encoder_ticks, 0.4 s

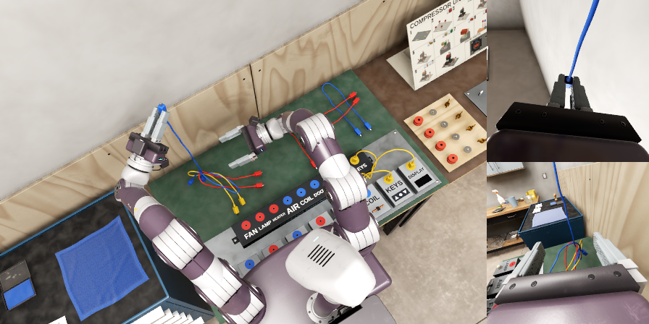R joints 5 33 32 84 -92 -77 -149, 515 -13 271, 18 96 -22, 98 -18 1, 94. L joints 15 19 4 101 -61 -92 55, 539 116 625, 45 -79 42, 87 49 -1, 15. Torso joints 800. Base. Camera -95 110 1554, 39 -11 -91, -50 -86 -12
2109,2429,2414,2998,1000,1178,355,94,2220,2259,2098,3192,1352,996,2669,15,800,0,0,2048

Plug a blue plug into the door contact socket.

2012,2439,2404,2973,1058,1252,383,94,2220,2259,2098,3191,1352,996,2669,0,800,0,0,2048
